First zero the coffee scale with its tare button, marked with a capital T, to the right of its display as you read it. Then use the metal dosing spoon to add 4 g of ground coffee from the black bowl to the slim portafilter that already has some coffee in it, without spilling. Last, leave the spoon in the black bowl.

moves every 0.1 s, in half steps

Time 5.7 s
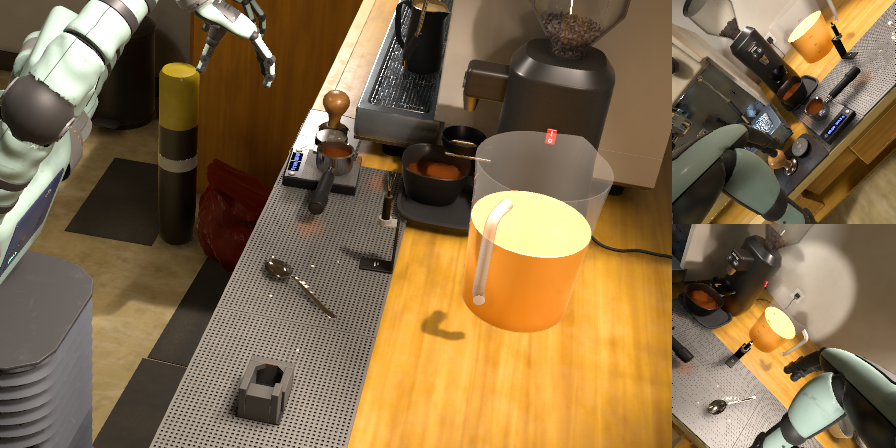C533 R476676605500600500598500481080t513490603i518589604m503590605e416672560 L467708714500600500402500519081t513510603i518411604m503410605e409720751

R500498502 L500500502
Lt506497501i500497499m500499500
Lt531478501i501492497m500492499
Lt549452489i503479488m500478494
Lt544429472i504473481m500472489
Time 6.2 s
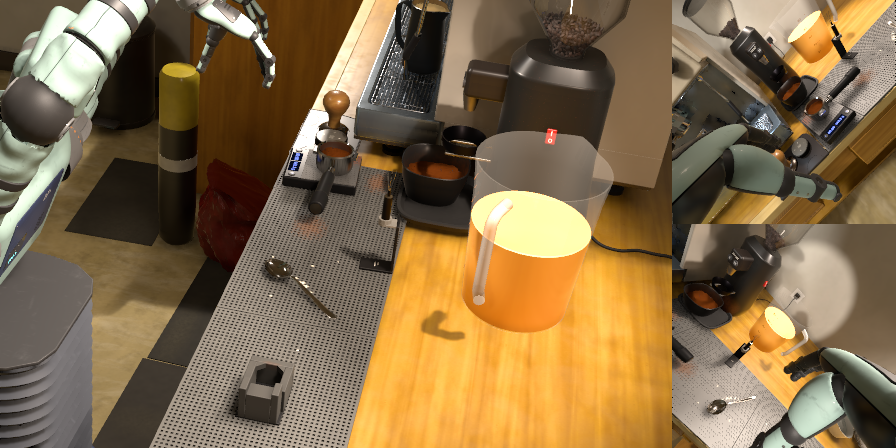C533 R476676605500600500598500481080t513490603i518589604m503590605e416672560 L467708714500600500402500519074t550484602i519399599m503397603e409720750

Lt513422460i504476481m500474486
Lt491443467i502485485m500481486
Lt482468482i501497497m500492493
Lt489491496i499503503m500498498
Lt494503504i494522517m500523514
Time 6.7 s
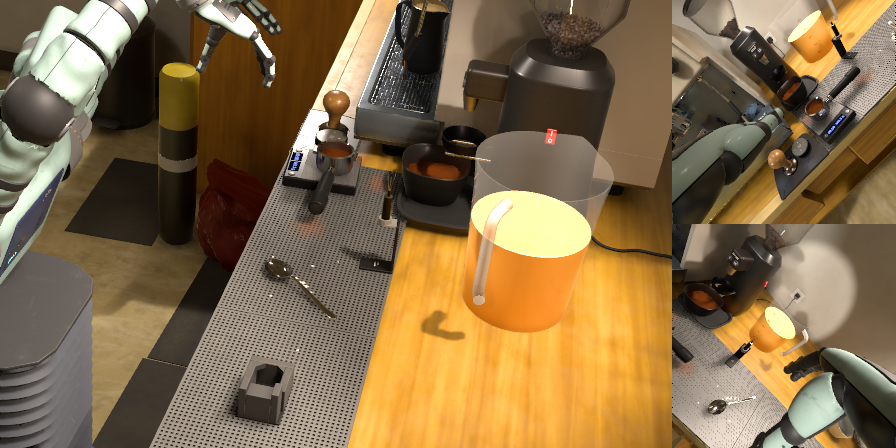C533 R476676605500600500598500481080t513490603i518589604m503590605e416672560 L467708714500600500402500519024t551416564i522383586m503376590e408719751

Lt492517510i492550523m500561513
Lt484529510i493568518m501583484
Lt474537501i497555507m502565464
Lt476531494i500533499m502533464
Lt484520494i501513498
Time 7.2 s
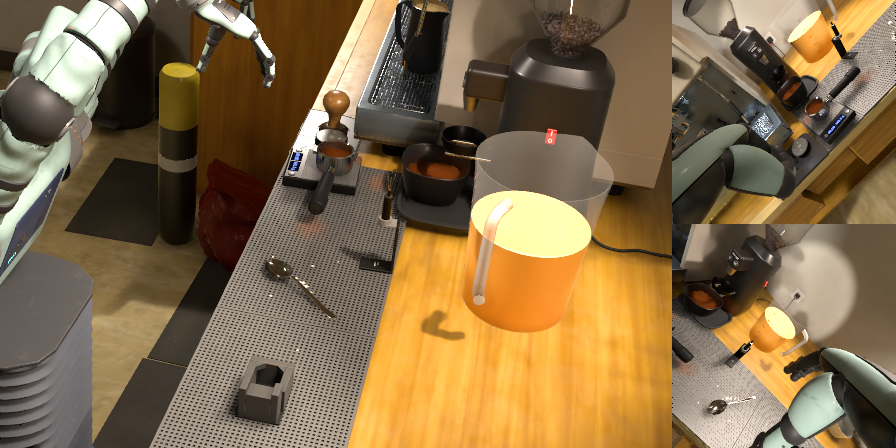C533 R476676605500600500598500481080t513490603i518589604m503590605e416672560 L467708714500600500402500519000t528451572i514452607m505461571e408720751

Lt491512498m500502494
Lt496505499i500501500m500501495
Li500503499
L502502502t498502498i500504499m500500497
L506506498498500500500t499501499
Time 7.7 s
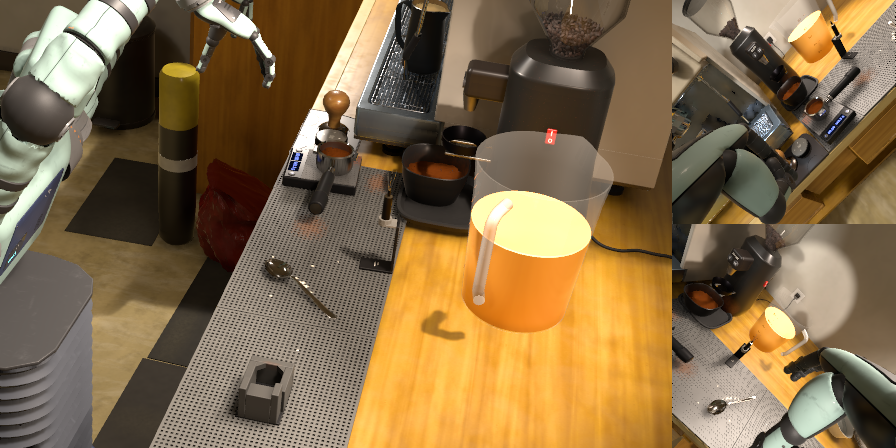C533 R476676605500600500598500481080t513490603i518589604m503590605e416672560 L467708714500600500402500519000t518462568i514458605m505464563e408720751

L508510496498502500500
L512514492496502502500e510510500
L514516490496502502500e516512500
L518520486496504500500e516512500
L522524482496506500500e514512500
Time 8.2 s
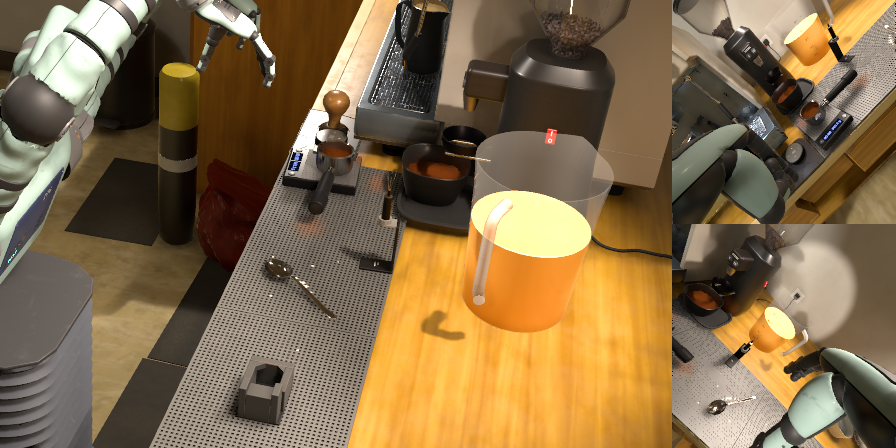C533 R476676605500600500598500481080t513490603i518589604m503590605e416672560 L471713710499600497402500521000t518463568i514459605m505463562e411722751

L524526478494506502500e518512498
L526526474494506502500e520512498
L528528470496506500500e522510496
L530530468496506498500e522510496
L530530466496508498500e522510496
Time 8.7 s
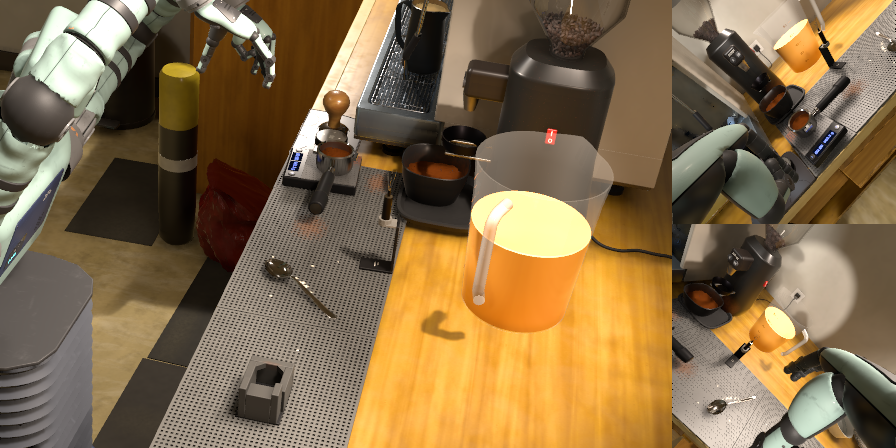C533 R476676605500600500598500481080t513490603i518589604m503590605e416672560 L479721702498600493404500527000t518463568i514459605m505463562e416725750

R500498504 L530528462496508498500e524506494
L532530460496508498500e526504492
L532528458498510496500e526504492
L530526458498510494500e524502492
L528524460498508494500e522498492
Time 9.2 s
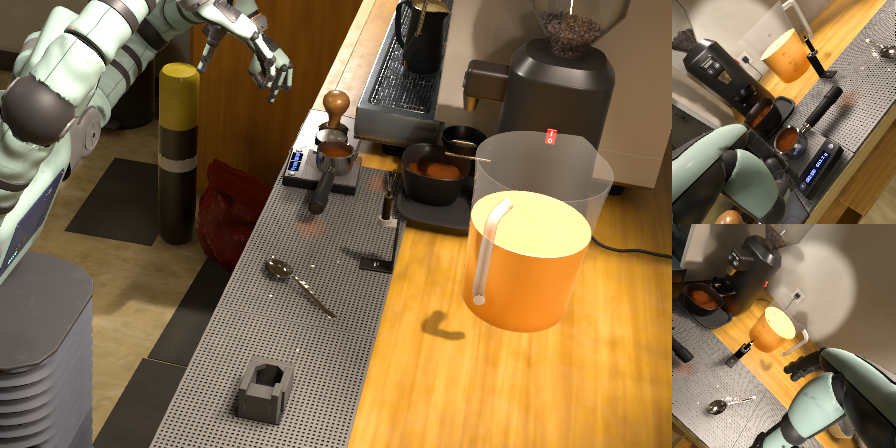C533 R476676605500600500598500481080t513490603i518589604m503590605e416672560 L488729690500600492407503535000t518463568i514459605m505463562e423726748

L526522462498508494500e520496492
L524520464500510494500e518494492
L522520466500510492500e516494492
L520516470498508492500e514494492
L518514472498506492500e512494494
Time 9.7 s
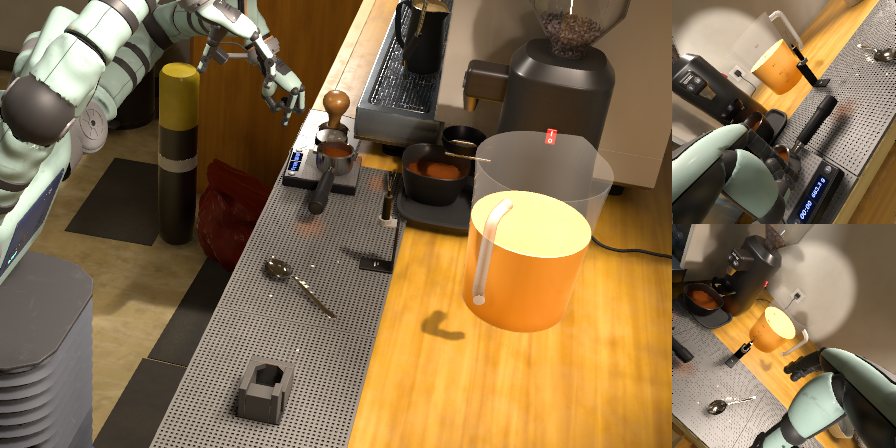C533 R476676605500600500598501481080t513490603i518589604m503590605e416672560 L495734680505600493410508543000t518463568i514459605m505463562e428723746

L518514476500506492500e510492494
L514512480500506492500e506488494
L512510484498506492500e502490496
L510508486498506494500e502488496
L506508490500506494500e502492496
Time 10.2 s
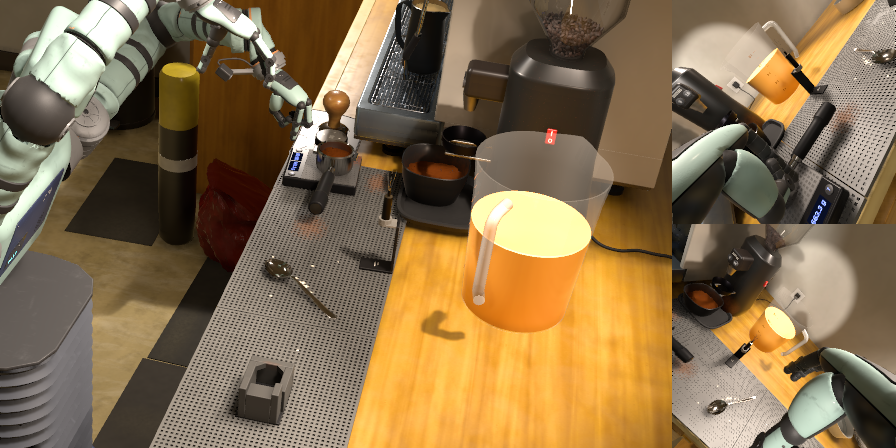C533 R476676605500600500598500481080t513490603i518589604m503590605e416672560 L499738675511599492413513547000t518463568i514459605m505463562e430721744

L506506492500504494500e500494498
L506506494498502496500e502496498
L502502494498504496500e500494498
L500502496e502496498
Le502498498
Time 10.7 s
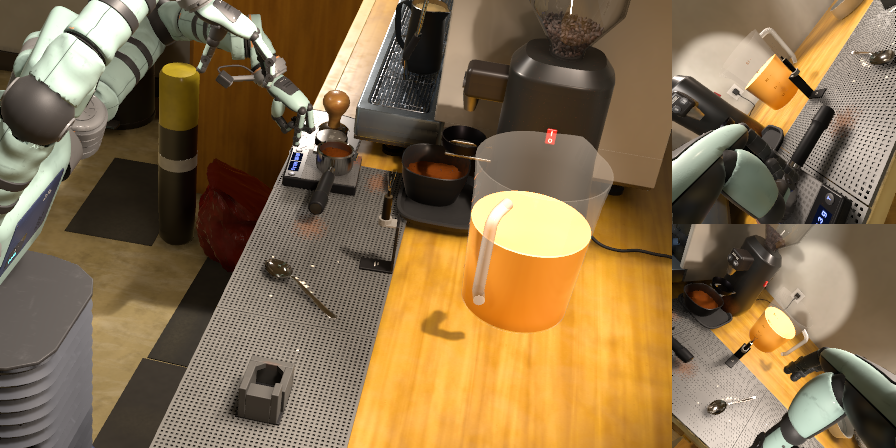C533 R476676605500600500598500481080t513490603i518589604m503590605e416672560 L500739672514599491415517550000t518463568i514459605m505463562e429719744

L500500502
L500500502
hold
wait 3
L498498504500500498500
hold
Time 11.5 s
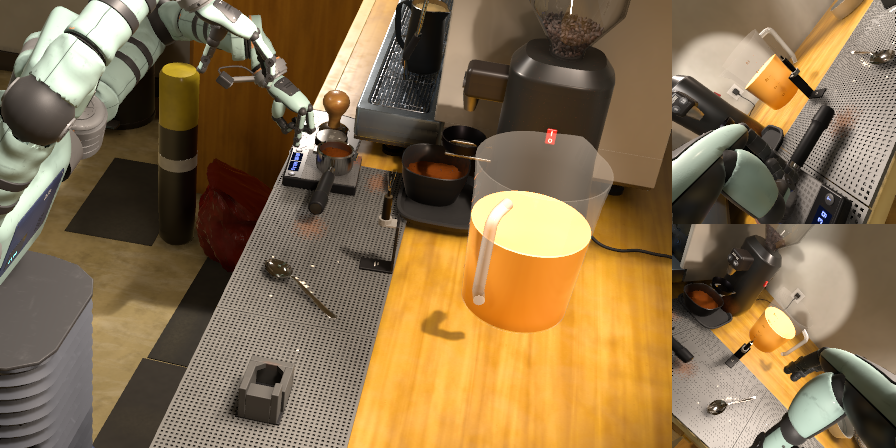C533 R476676605500600500598501481080t513490603i518589604m503590605e416672560 L500739672515599491415517550000t518463568i514459605m505463562e429719744

L498496504
hold
hold
hold
L500524502
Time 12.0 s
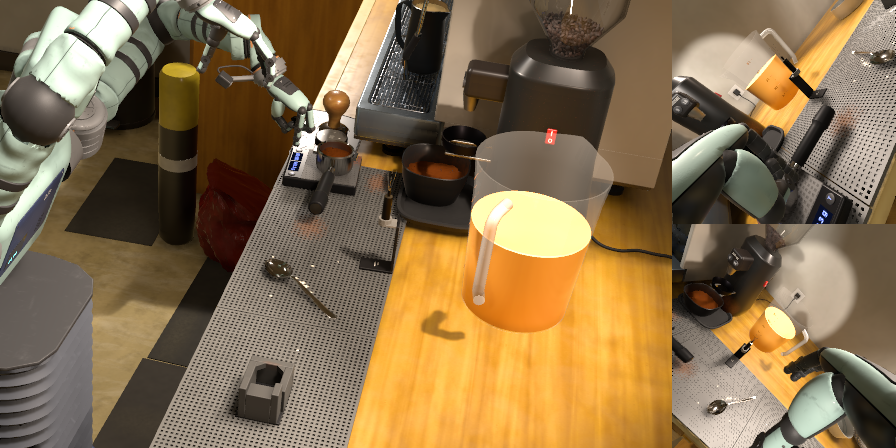C533 R476676605500600500598500481080t513490603i518589604m503590605e416672560 L500740672515598491415517550000t518463568i514459605m505463562e429719744

L500548502
L498552504
L498544504498502500500
L498524502
hold
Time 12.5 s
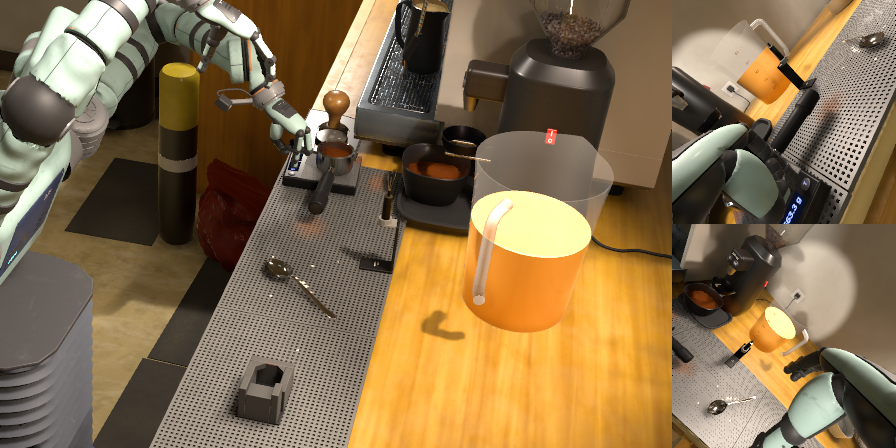C533 R476676605500600500598500481080t513490603i518589604m503590605e416672560 L500751672515598491416518551000t518463568i514459605m505463562e426719745

L500500502
hold
hold
L498502502
L496504502
L496506500
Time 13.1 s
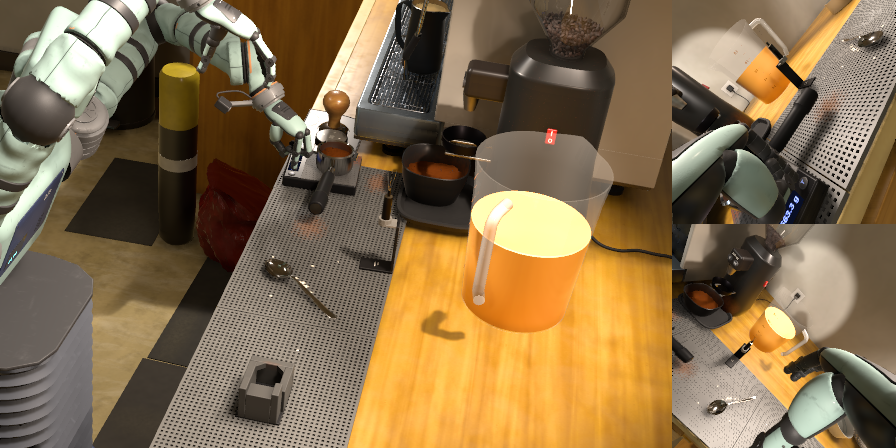C533 R476676605500600500598500481080t513490603i518589604m503590605e416672560 L500752672515598491416518551000t518463568i514459605m505463562e426719745

L496506500
L498506502
L498506502
L498506502
L500504504
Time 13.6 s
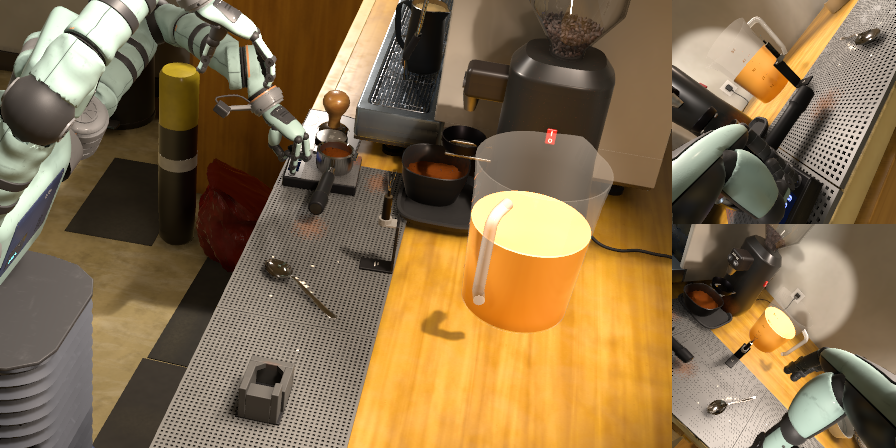C533 R476676605500600500598500481080t513490603i518589604m503590605e416672560 L500753672515598491416518551000t518463568i514459605m505463562e426719745

L500506504
L498508502
L500498502i500501500
L500498502
L500500502
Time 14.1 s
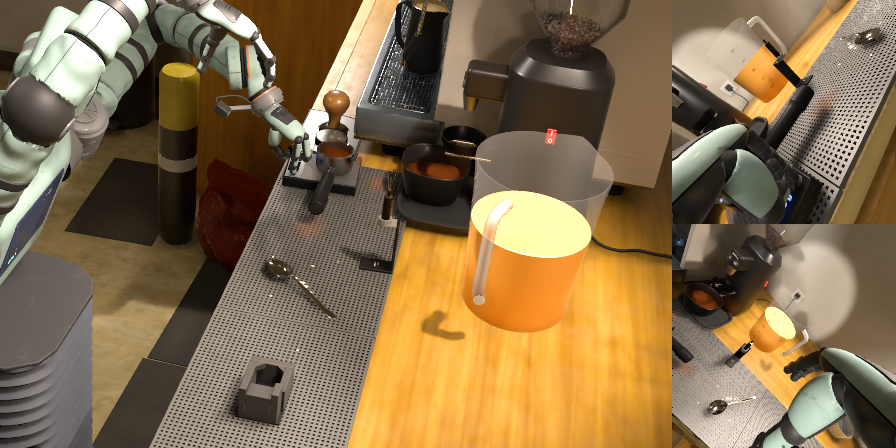C533 R476676605500600500598501481080t513490603i518589604m503590605e416672560 L500754672515598491416518551000t518463568i514459605m505463562e426719745

hold
hold
hold
L498482502
L498462500
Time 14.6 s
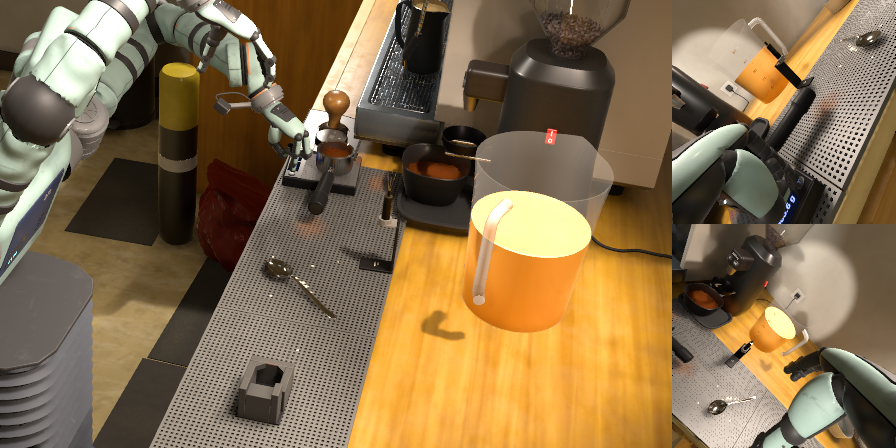C533 R476676605500600500598501481080t513490603i518589604m503590605e416672560 L499751672515598491416518551000t518463568i514460605m505463562e426719745

L502442494
L504430482
L508434462
L510446448
L508466464
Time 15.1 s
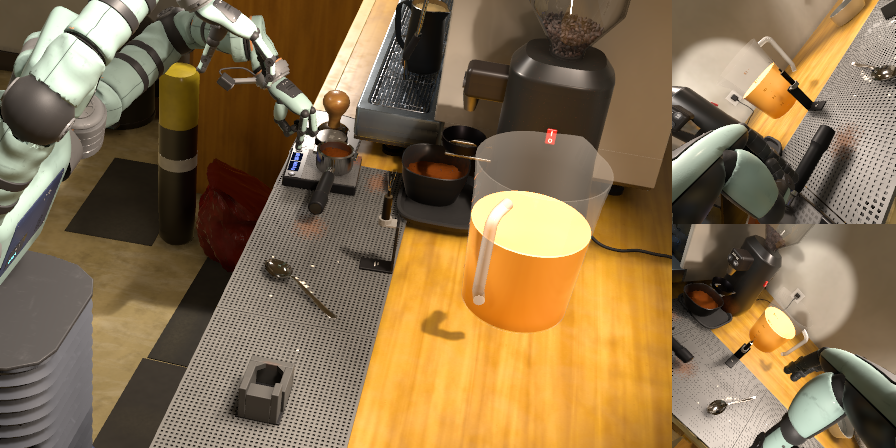C533 R476676605500600500598500481080t513490603i518589604m503590605e416672560 L502735663515598491416517551000t518463568i514460605m505463562e439721740

hold
L498498502500500500500
hold
hold
Li500499500
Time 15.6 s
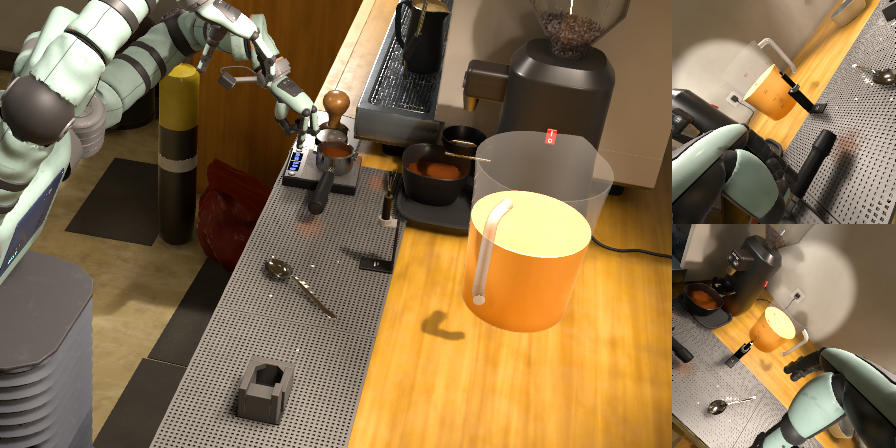C533 R476676605500600500598500481080t513490603i518589604m503590605e416672560 L502735662515599491416517551000t518463568i514460605m505463562e441722739

Lt499500506i499492502
Lt498507524i498476504
Lt496528536i498461502
Lt496543530i499462498
Lt497540516i500471496
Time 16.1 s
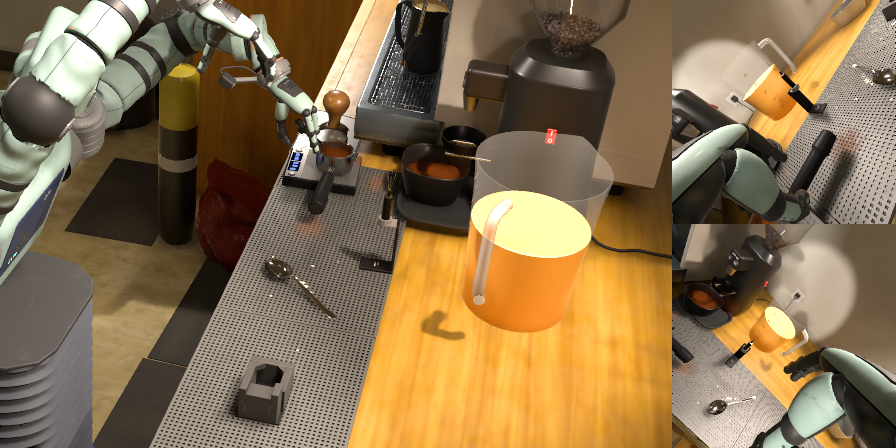C533 R476676605500600500598500481080t513490603i518589604m503590605e416672560 L502735662515598491416517551036t514491605i512423607m505463562e441722739

Lt499526502
Lt499512498
hold
Lt500503499
hold
hold
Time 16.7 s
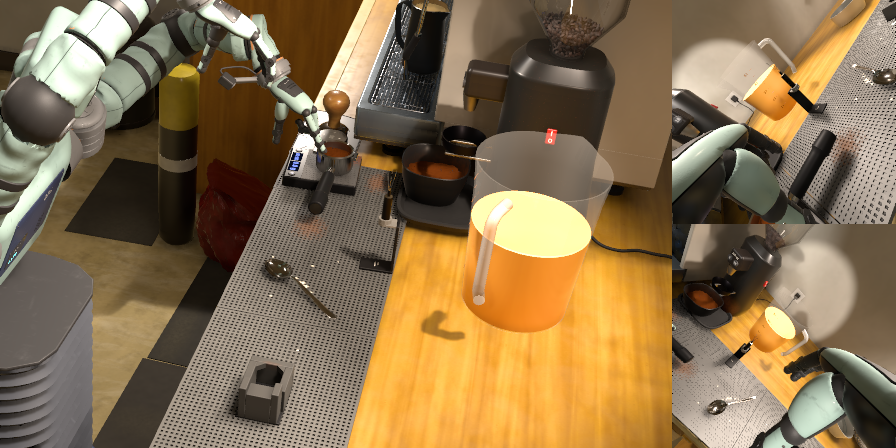C533 R476676605500600500598501481080t513490603i518589604m503590605e416672560 L502735662515598491416517551060t513510603i513413604m505463562e441722739

hold
Ri498500500m500490501
Ri497500500m500463490
Ri496500500m501450470
Ri496500500m502460461
Ri498500500m502480468
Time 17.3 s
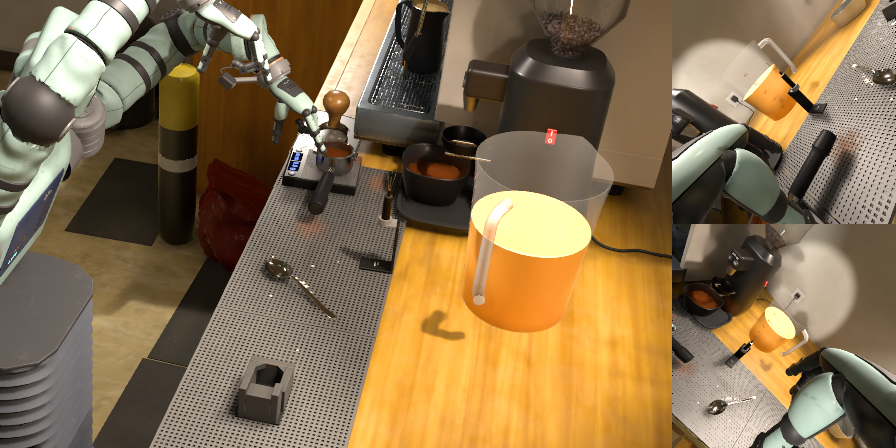C533 R476676605500600500598501481062t513490603i513589604m505539574e416672560 L502735662515598491416517551060t513510603i513413604m505463562e441722739

hold
Rm500498494
Rm500500496
Rm500500497
hold
R500498504504504500500
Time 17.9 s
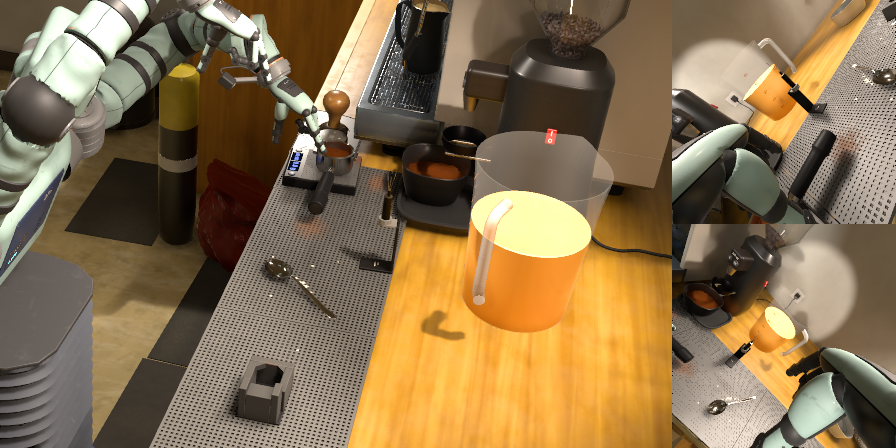C533 R476676605500600501598501481060t513489603i513589604m505537563e416672560 L502735662515598491416517551060t513510603i513413604m505463562e441722739

R504500504508508500500
R508504504512512498500
R512506504516518498500e502502490
R514506502520524498500e500500492
R516506504524528498500e504504488
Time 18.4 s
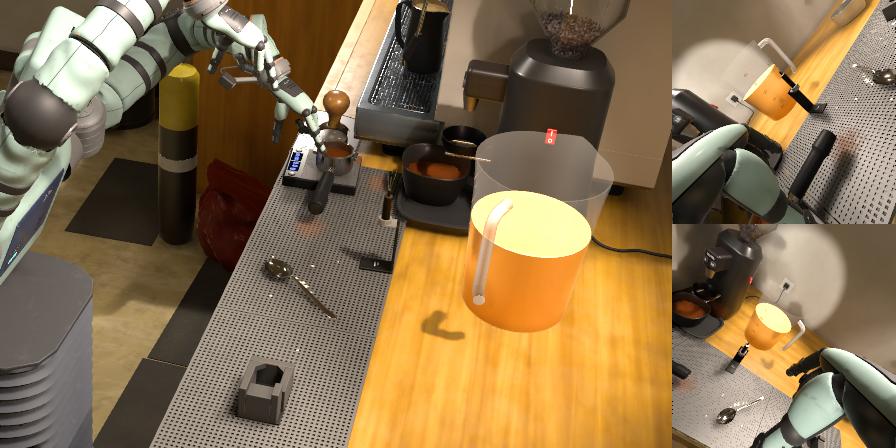C533 R479677606501599514594503467060t513489603i513589604m505536562e417673559 L502735662515598491416517551060t513510603i513413604m505463562e441722739

R520508504528532498500e506506486
R524510502534536498500e506506484
R526514500538542500500e508508482
R528514500542546500500e510508482 L498498502
R530514500544550500500e510508480
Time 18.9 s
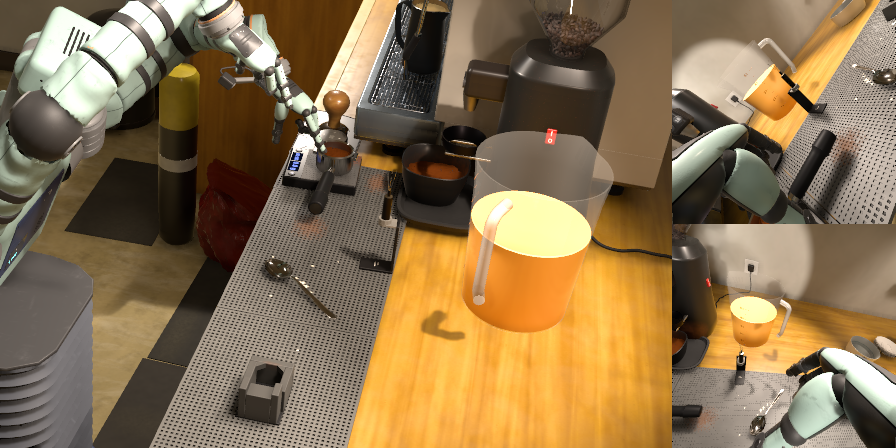C533 R486681606513589543576519438060t513489603i513589604m505536562e419675555 L502735662515599491416517551060t513510603i513413604m505463562e441722739

R532516498548554502500e510510480
R534518494552560504500e510512478
R536522492554564508500e510512478
R536522488558566510500e510512476
R534524486560570510500e510514474
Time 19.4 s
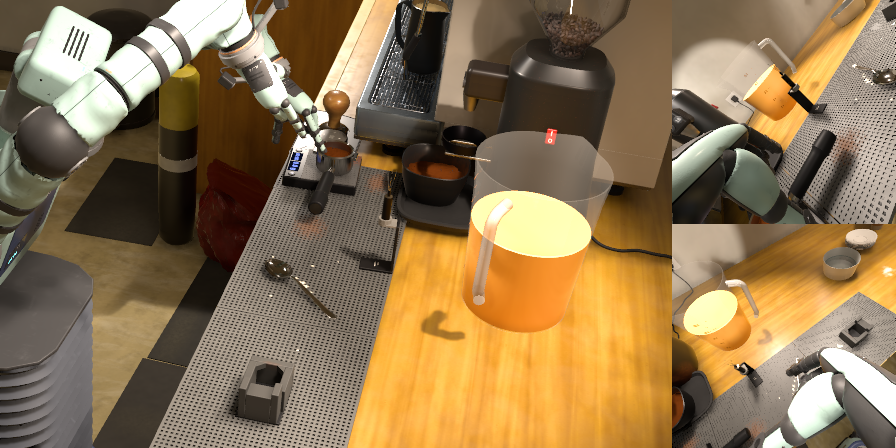C533 R498687604545559567526563427060t513489603i513589604m505536562e422678550 L502735662515598491416517551060t513510603i513413604m505463562e441721739

R532530484560574514500e510516476
R532530480562576518500e510514476
R528534478564578522500e510514474
R524538478564580524500e508516474
R520544478564582528500e508518474
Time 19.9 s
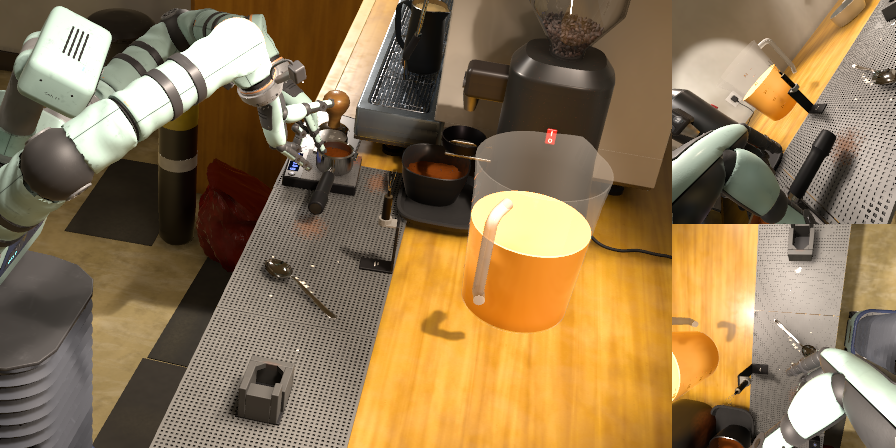C533 R508696597581536547471593479060t513489603i513589604m505536562e425682544 L502735662515599491416517551060t513510603i513413604m505463562e441721739

R518546478564582532500e508518476
R512546478564582534500e506516474
R506548480564582538500e506516474
R502548484562582540500e506518476
R500548486560580542500e506518476
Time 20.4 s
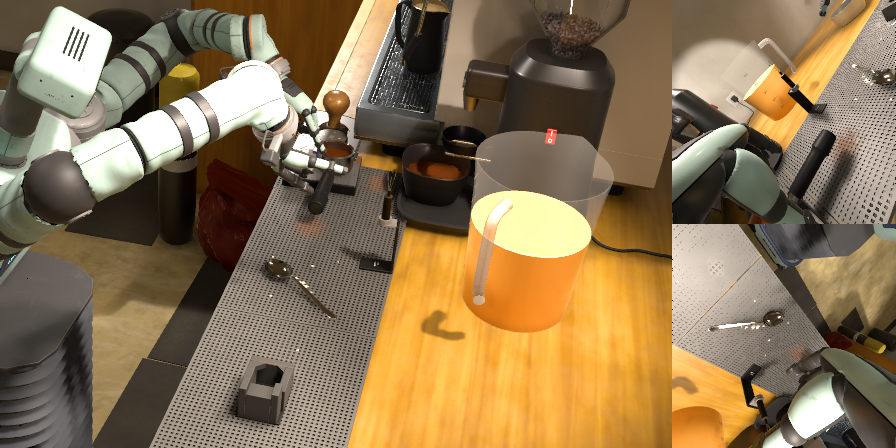C533 R511709591587549507456571555060t513489603i513589604m505536562e427686538 L502735662515598491416517551060t513510603i513413604m505463562e441722739

R498546490560578544500e506518478
R496542494558576544500e504516478
R494540498556572546500e504518478
R494534502554568546500
R494530502550564544500
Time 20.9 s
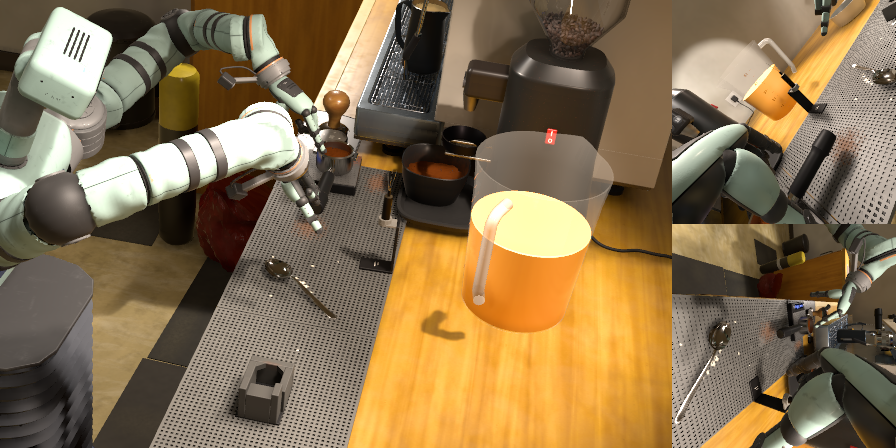C533 R509723588550586491502510599060t513489603i513589604m505536562e428691532 L502735662515599491416517551060t513510603i513413604m505463562e441722739

R496526504546558542500
R496522504544554540500
R496518504540550538500
R498514504536546536500
R500510506532540532500
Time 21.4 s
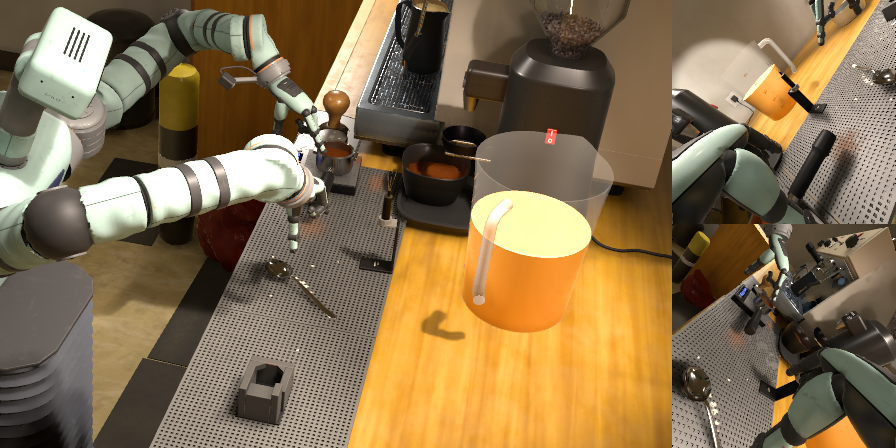C533 R508730589515598510550484585060t513489603i513589604m505536562e429694529 L502735662515598491416517551060t513510603i513413604m505463562e441722739

R500508506530534528500
R500506504524530524500
R500504502520524520500
R500502502514518514500
R500502502510512510500e502510490
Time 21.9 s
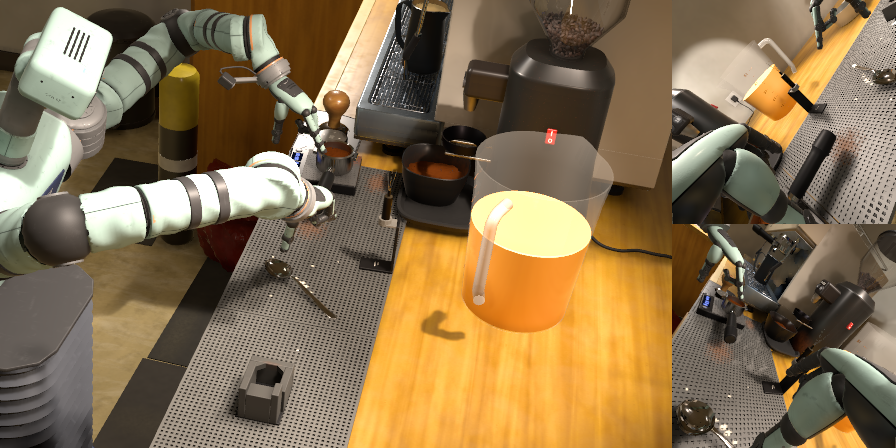C533 R508732590500596528572481567060t513489603i513589604m505536562e429695527 L502735662515598491416517551060t513510603i513413604m505463562e441722739

R498500504506506506500
hold
hold
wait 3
R498494504
hold
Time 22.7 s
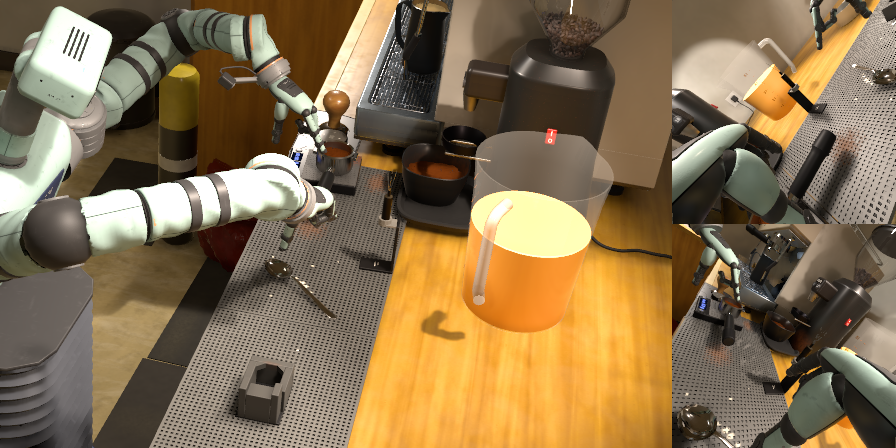C533 R507731591499596529573481565060t513489603i513589604m505536562e429696526 L502735662515599491416517551060t513510603i513413604m505463562e441721739

hold
hold
R498514504t500502500i500498500
R498530504t500507501i500493501
R498536502t500510499i499489496
R498536502t500512494i500486489
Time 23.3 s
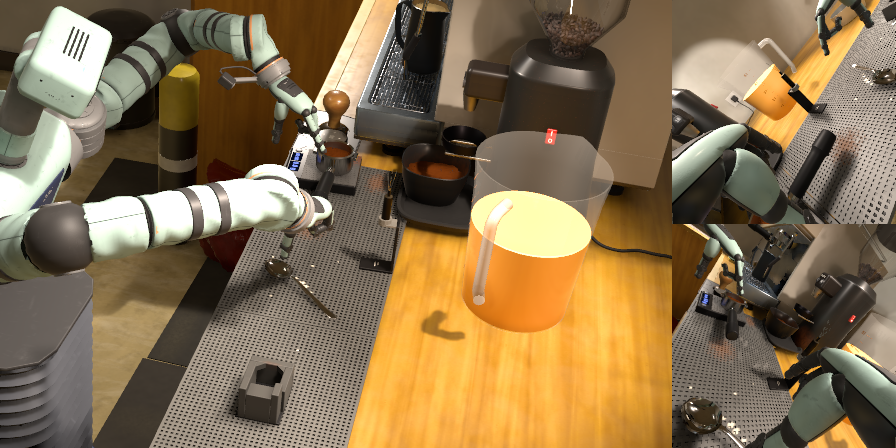C533 R507737591499596529573481565051t513495604i513582605m505536562e430698525 L502735662515599491416517551060t513510603i513413604m505463562e441722739

R498536502t500514487i500487487
R498536502t500511488i501490490
R498532502t500511491i501490496
R498528502t501509496i501490499
R498516502t501510499i500495500
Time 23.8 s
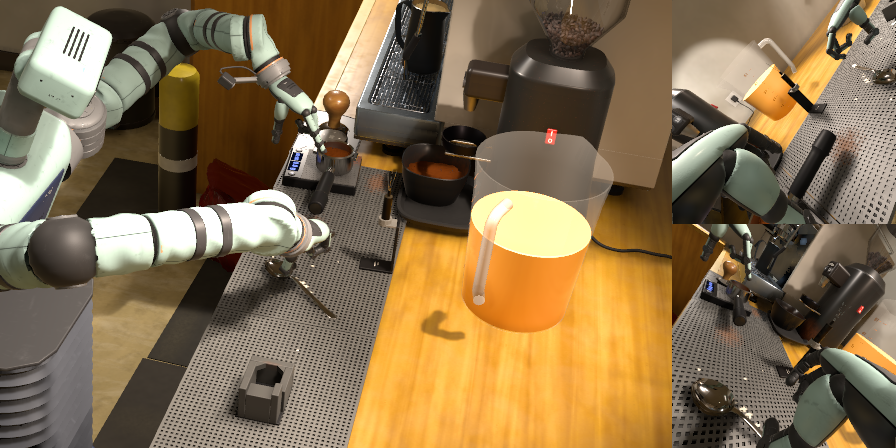C533 R507747591499596529573481565024t513513591i514563592m505536562e431701524 L502735662515599491416517551060t513510603i513413604m505463562e441721739

Rt500504500i500495500
Ri500496500
hold
Rt500501500
Rt501504500
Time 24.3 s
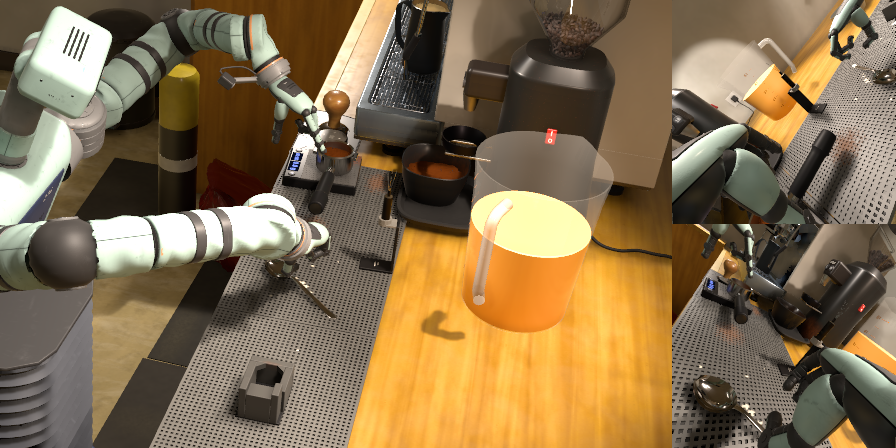C533 R507748591499596529573481565016t513518591i514557592m505536562e431701524 L502735662515598491416517551060t513510603i513413604m505463562e440721739

Rt500501500i500499500
Rt501504498i501496498m500500499
Rt501507497i502492496m500500497
Rt500501500i500499500m500501500
Rt500500501i499503502m500500501
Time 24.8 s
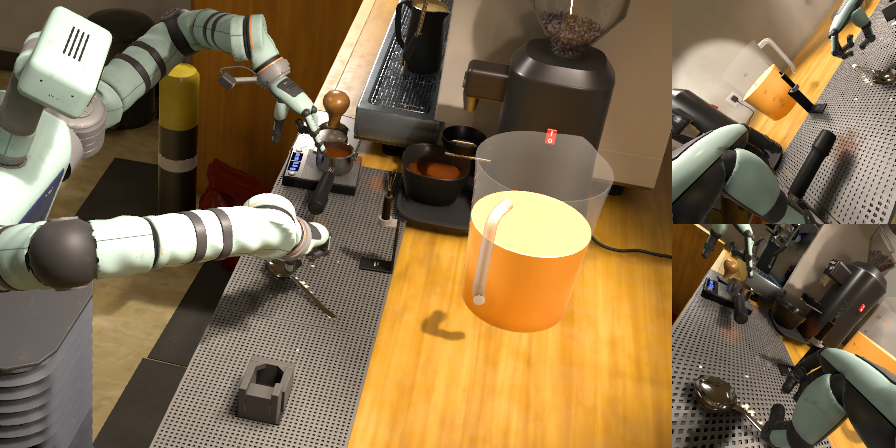C533 R507748591499596529573481565008t514524589i515552590m505537561e431701524 L502735662515599491416517551060t513510603i513413604m505463562e441721739

hold
hold
Ri500501500
hold
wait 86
R500518502
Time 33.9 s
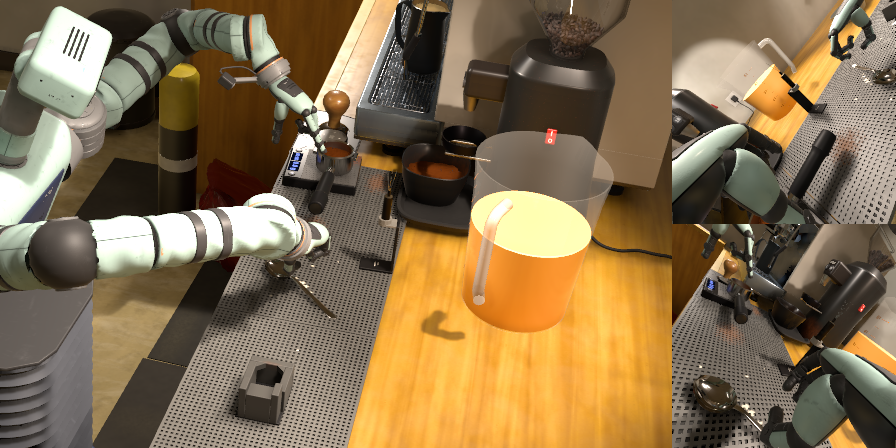C533 R507748591499596529573481565011t514522591i514556592m505536562e431701524 L502735662515598491416517551060t513510603i513413604m505463562e441721739

R500538502498502498500
R498540502
R498534502500500500500
R498524502
R498518502
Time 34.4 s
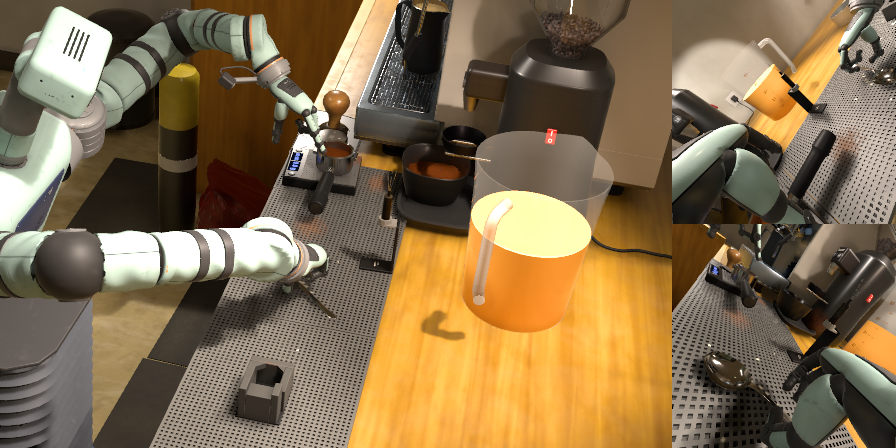C533 R507758591499596529574481565011t514522591i514556592m505536562e433705523 L502735662515599491416517551060t513510603i513413604m505463562e441722739

R498514504
R500512504
R500506502
R498500502
hold
hold
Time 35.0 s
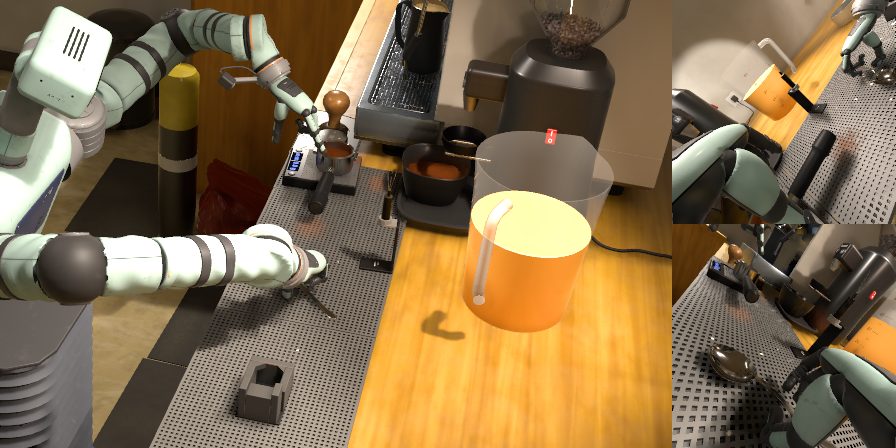C533 R507761591499596529574481565011t514522591i514556592m505536562e433706523 L502735662515599491416517551060t513510603i513413604m505463562e440721739

R498498502
Rt501505500i501495500
hold
Ri500495500
Ri500495500
Rt500501500i501495500
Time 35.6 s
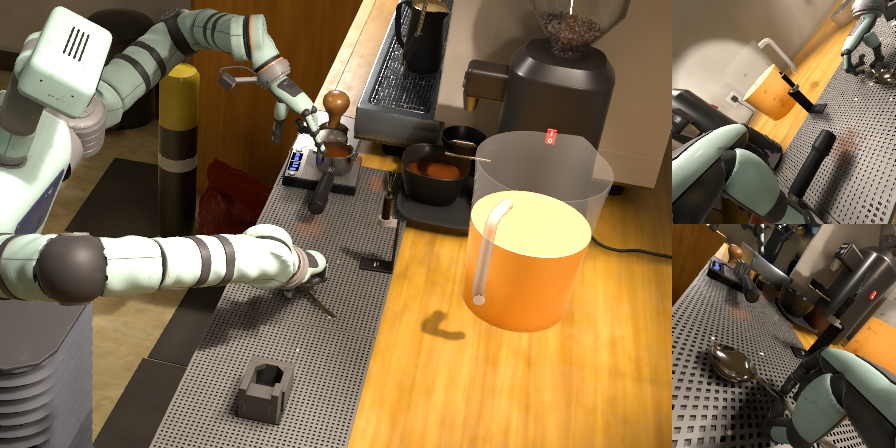C533 R507761591499596529574481565003t515527591i515550592m505536562e433706522 L502735662515599491416517551060t513510603i513413604m505463562e441721739

Rt500501500i501495500
Rt500502500i501495500
Rt499503500i500495500
Rt499504500
Rt500500499i500499499
